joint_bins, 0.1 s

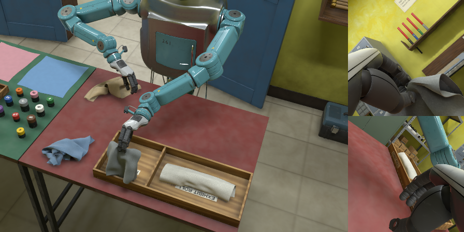R joints 58 68 -62 139 53 -37 20, 421 -121 873, 19 28 -94, 54 77 34, 35, tips 15 22 125, 21 72 126, 4 72 125. L joints 99 -1 -116 51 -1 -50 116, 800 0 932, 76 -3 -65, -65 3 -76, 0, tips 15 -41 122, 21 -56 125, 5 -57 125. Torso joints 210. Base. Camera 1644 384 2025, -69 -17 -70, -29 95 6

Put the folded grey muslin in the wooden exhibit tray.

128 128 128 128 128 128 128 94 128 128 128 128 128 128 128 128 128 126 127 128 124 125 129 130 0 128 128 128 128 128 128 128 128 128 128 128 128 128
